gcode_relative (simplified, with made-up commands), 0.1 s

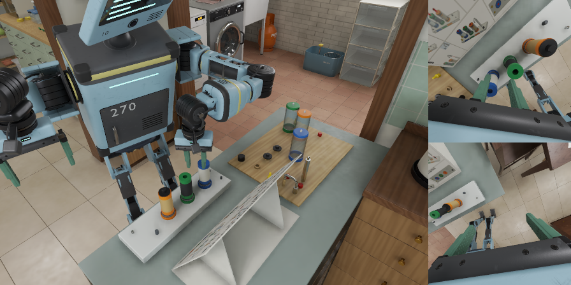R 391 -331 1184, 0 0 -100, 0 -100 0, 110. L 415 60 1010, 1 0 -100, -64 -77 0, 38. Base. Camera 1023 -263 1650, -65 42 -63, 56 83 -2

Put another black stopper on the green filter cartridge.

T2 G91 G1 X-1.5 Y21.6 Z-5.4
